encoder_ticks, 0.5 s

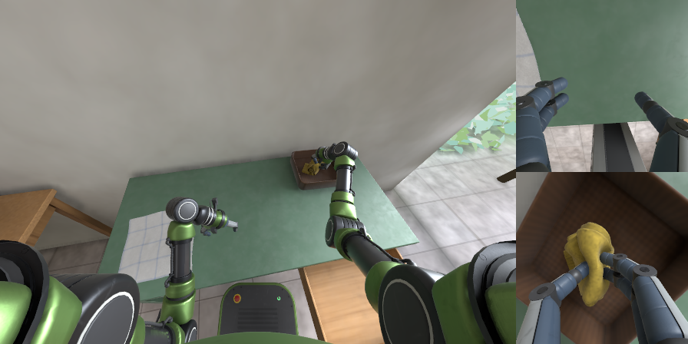R joints 15 30 73 35 -69 107, 733 -345 902, 28 -13 -95, -64 -76 -8, 11, tips 0 -23 146, 12 5 148, -12 5 147. L joints 1 -14 138 46 -111 113, 352 145 946, 6 -3 -100, 5 -100 3, 89, tips 0 54 145, 12 -53 146, -12 -53 146. Torso joints 637. Base. Head 0 52. Camera 109 -1 1636, 62 0 -79, 0 -100 0
2221,2388,2873,2447,1258,3261,11,0,-23,146,12,5,148,-12,5,147,2054,1893,3617,2566,786,3338,89,0,54,145,12,-53,146,-12,-53,146,637,0,0,2048,2049,2639

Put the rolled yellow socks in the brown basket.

2103,2542,2597,2222,1228,3243,0,0,-9,141,12,-4,143,-12,-4,143,2054,1892,3618,2566,786,3337,89,0,54,145,12,-53,146,-12,-53,146,637,0,0,2048,2048,2639
